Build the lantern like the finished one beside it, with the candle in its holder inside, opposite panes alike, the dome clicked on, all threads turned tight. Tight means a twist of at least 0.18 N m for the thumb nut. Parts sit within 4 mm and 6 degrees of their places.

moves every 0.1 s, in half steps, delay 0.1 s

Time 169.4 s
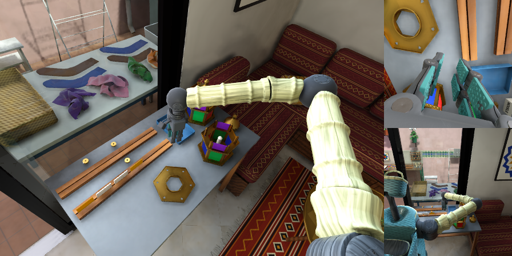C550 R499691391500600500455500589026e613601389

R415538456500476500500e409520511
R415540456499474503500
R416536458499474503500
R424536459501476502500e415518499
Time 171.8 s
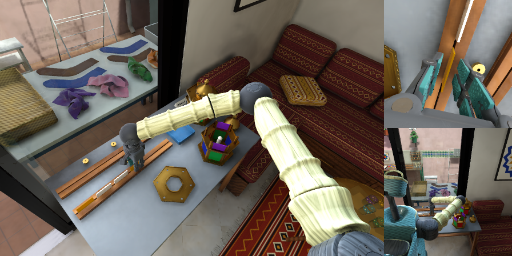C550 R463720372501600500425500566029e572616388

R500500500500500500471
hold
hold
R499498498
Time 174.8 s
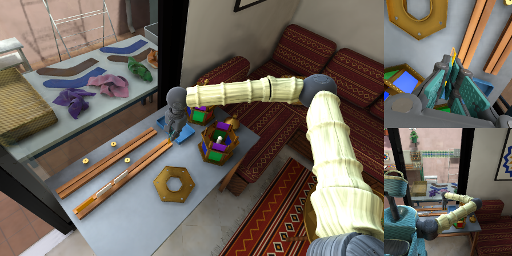C550 R509686397500600500426500567002e627599386

R588462549e583494473
R590466548e579498471
R587476547e572500471
R583484545e563502472
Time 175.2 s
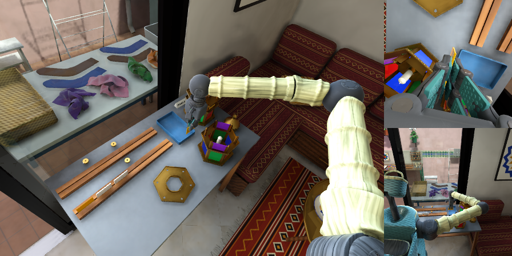C550 R529679409500600500426500567002e646598379

R573490540e557508474
R564496534502502499500e543508478
R549498527
R535498520
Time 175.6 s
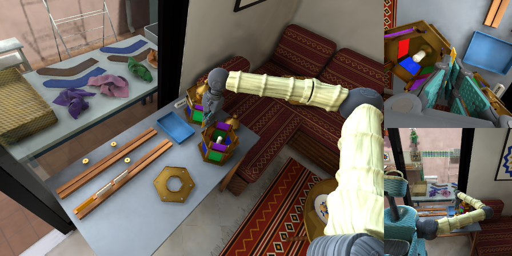C550 R545677417500600500427500568002e656599374

R525504512
R513508506
R504506502
R500502500
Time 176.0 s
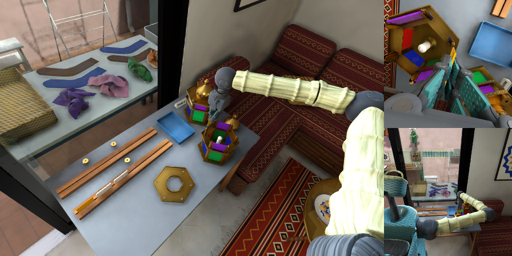C550 R549678420500600500427500568002e658600373

hold
hold
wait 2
R498502497
R498506497
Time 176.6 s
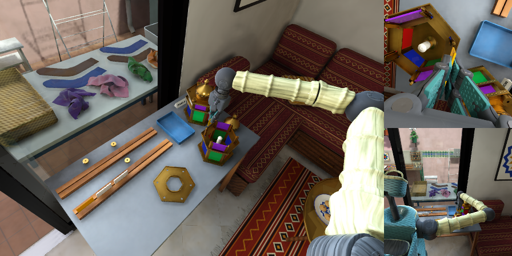C550 R549678420500600500427500568002e658600373

R498508497
R502508499
R502508499
R499508498
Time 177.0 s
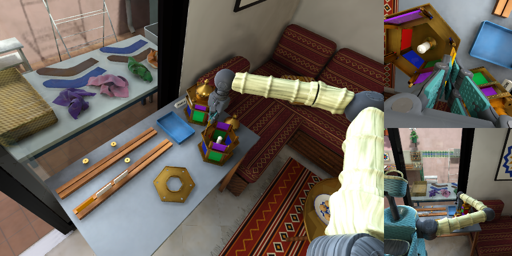C550 R549680420500600500427500568002e658600373

R499508498
R499510498
R499510498
R499508498
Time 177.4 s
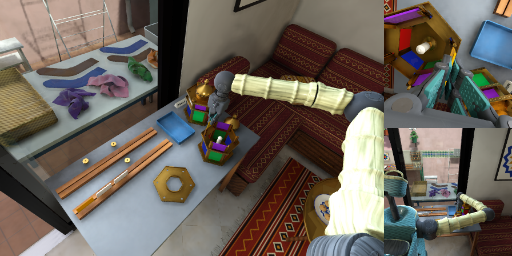C550 R549683420500600500427500568002e658600373

R500508500
R499508498
hold
hold
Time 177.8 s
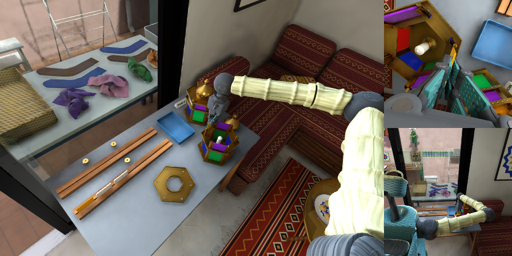C550 R549685420500600500427500568002e657601373

hold
hold
R500516500
R500532500
R499532498
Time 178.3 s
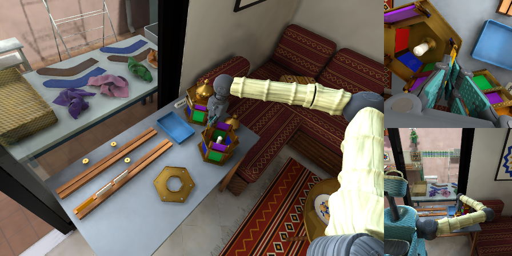C550 R550689420500600500427500568002e657601374

R499522498
R499518498
R499516498
R499510498
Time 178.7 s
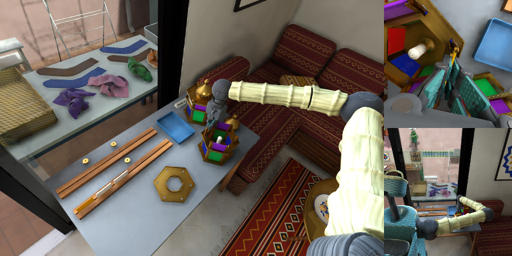C550 R549693420500600500426500568002e656602374

hold
hold
hold
R499498498500500500514
hold
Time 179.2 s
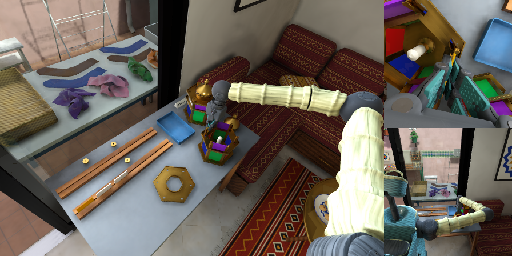C550 R549694420500600500427500568007e656602374

hold
hold
hold
hold
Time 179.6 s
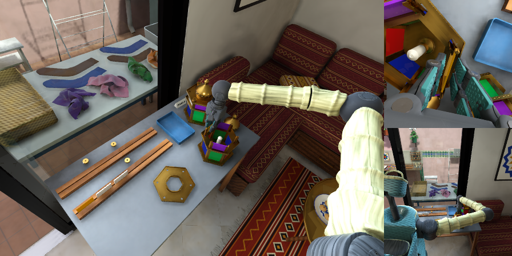C550 R549694420500600500426500568020e656602374

hold
R499478498e503500498
R499454498e513498494
R498438497
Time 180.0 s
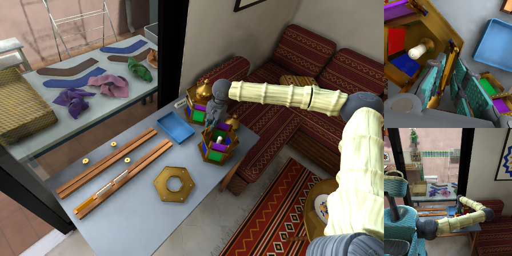C550 R549689420500600500427500568020e657602374

R494436494
R484444491
R477456487
R467470479
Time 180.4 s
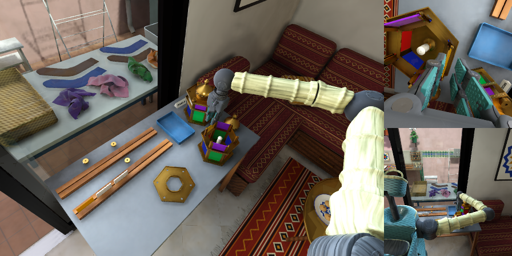C550 R547678419500600501426500568020e657600373

R454482471
R441494462
R432504456500498500503e451498523
R423512450e443502526
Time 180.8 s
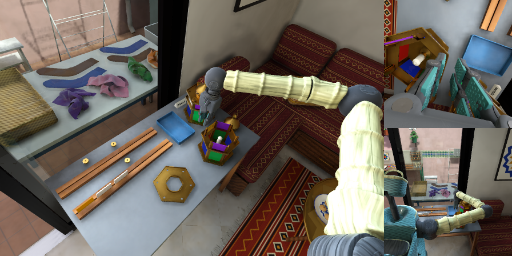C550 R534675410500600501426500567023e648597378

R415516446e432498529
R412522444e424500530
R412528444e422504528
R414530444e423504525
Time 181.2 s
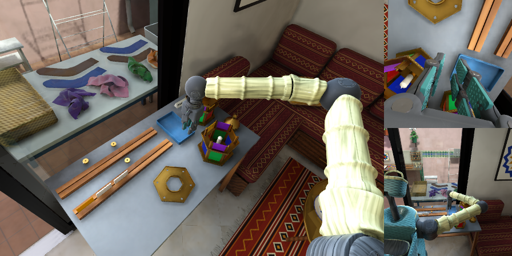C550 R515680398500600501426500567023e632597384

R415534446498500501503e416506522
R415534446e417506520
R415532446500498500500e413514517
R415532446e411512514
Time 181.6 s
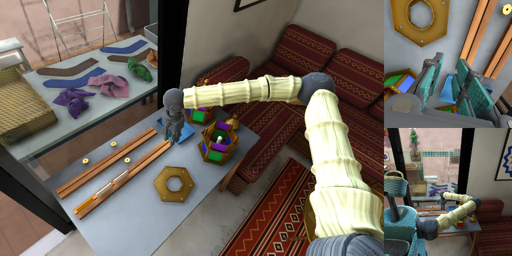C550 R497688386501600500426501567026e612599389

R415534446e413514510
R415532446e411516507
R415532446e406518503
R414534444501498502503e405518499
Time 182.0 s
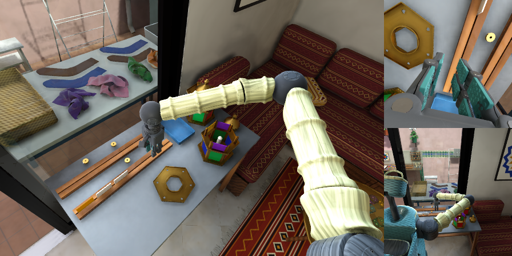C550 R478695374501600500425501567026e591602390

R417536445e408522496
R419530448e412518491
R424528452
R435528457e429522487
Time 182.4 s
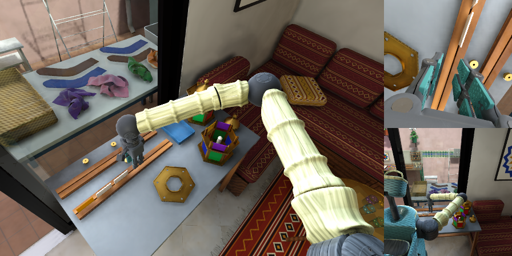C550 R460703363501600500425500566029e570606388

R443522466e441522487
R458520473e454516490
R468516478e468512492
R480520485
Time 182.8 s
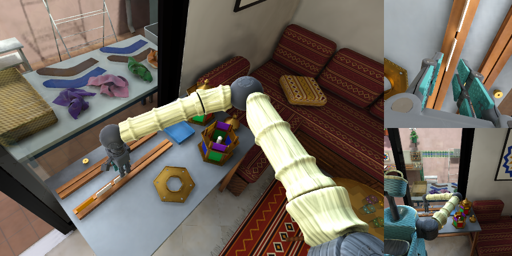C550 R450708356501600500425500566029e559611386

R488516493
R498514497
hold
hold
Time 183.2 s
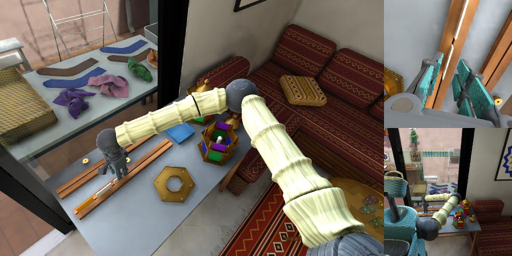C550 R448710355500600500425500566029e557612385

hold
R500514500
R500526500
R501534497
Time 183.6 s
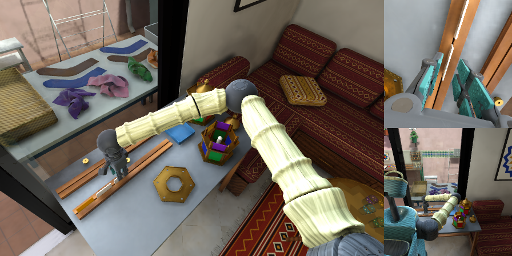C550 R448712355500600500425500566029e557612385

R502536499e499522498
R502532499e499520498
R500524500e496514498
R499512498e496510498
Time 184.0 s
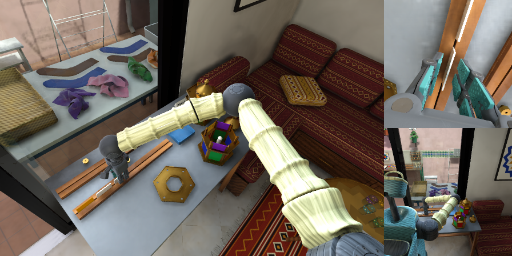C550 R448720355500600500425500566029e556617384

hold
hold
R500500500500500500471
hold
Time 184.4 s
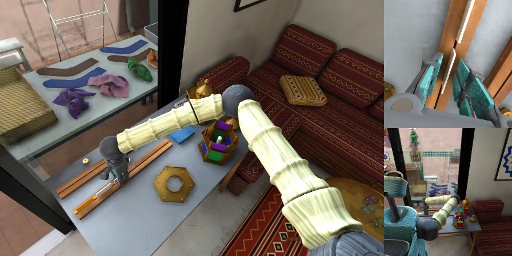C550 R448721355500600500425500566029e556618384

hold
hold
hold
hold
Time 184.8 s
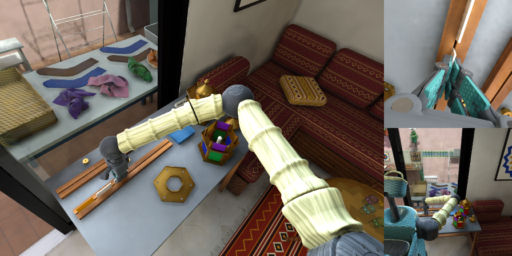C550 R448721355500600500425500566002e556618384

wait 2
R500478500
R503456501
R508444502500498500500e516472506
R516444506500494500500e528472510
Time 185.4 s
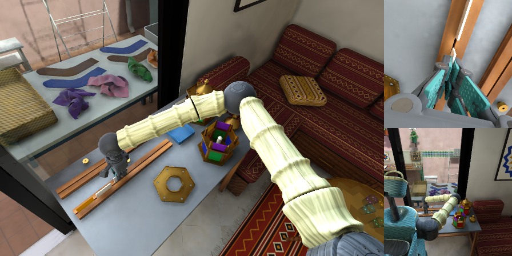C550 R449713355500600500424500566002e558613385

R529450514500490500500e536470510
R539458519499488498500e549476513
R551464526500486500500e557476513
R565476529499480498500e569486514
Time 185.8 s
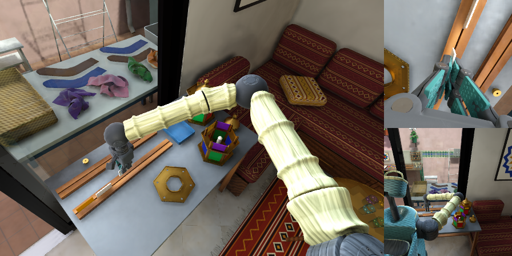C550 R458704360500600501419500558002e569607388

R576470538499476498500e585478512
R586472541499474498500
R589470544500474500500e598476506
R592470544500472500500e605482502
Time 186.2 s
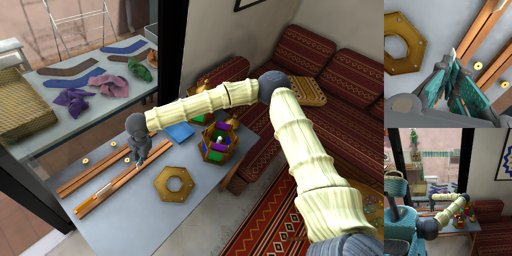C550 R474698368500600500410500544002e583603390

R592470544499472498500e604486497
R592470544499472498500e601488492
R591468545499472498500e600488488
R591468542501472497500e595490484
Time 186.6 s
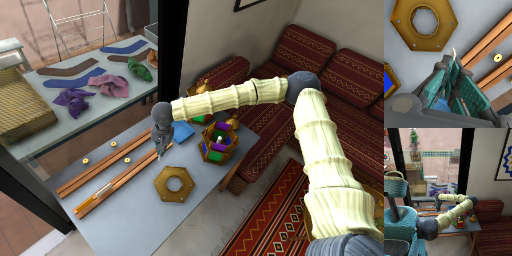C550 R494691378499600500403499523002e607600389

R589468544502472499500e595490480
R591470545500472500500e594492475
R592470544499472498500e595496472
R591470542499474498500e588502470
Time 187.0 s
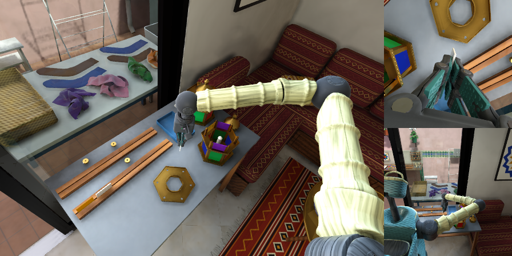C550 R518683389499600500400499499002e635598383

R587470543500474500500
R583472541502474499500
R572478536501478497500
R561488529499482498500
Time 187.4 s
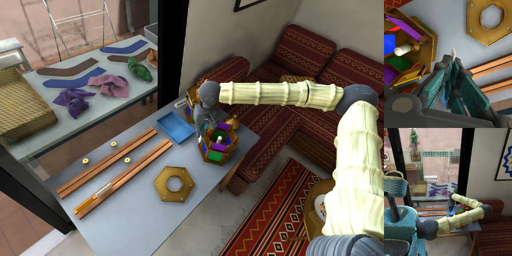C550 R536678398500600500402500480002e652598376

R547494524500486500500
R537496519502488499500
R524502510502492499500
R512508504
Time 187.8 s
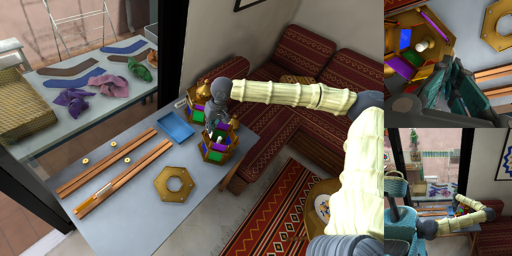C550 R544677403500600500404500471002e659599372

R506508501e503508498
Re502506499
hold
R497496499500498500500
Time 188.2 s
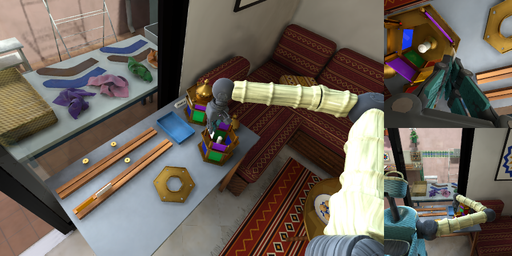C550 R546678403500600500404500471002e660600371

hold
hold
R499500498
R501504497
R499508496
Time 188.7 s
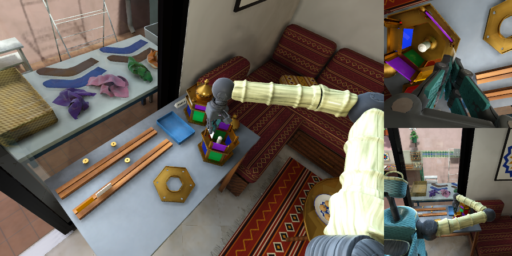C550 R545678403500600500405500470002e660600372

R499508496
R502508499
R502510499
R499510498
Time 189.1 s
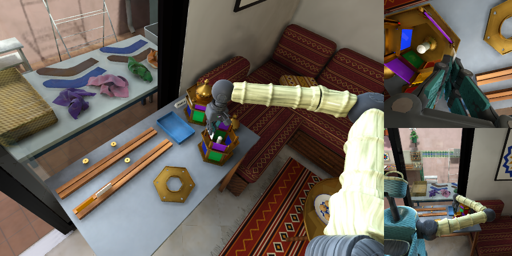C550 R546680403500600500405500470002e660600372

R499508498
R499508498
R499508498
R500510500
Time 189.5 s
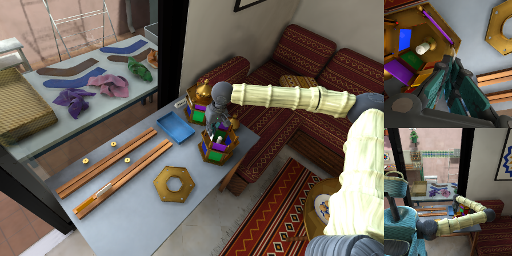C550 R546683403500600500405500470002e660601372

R500510500
R499508498
hold
R499500498
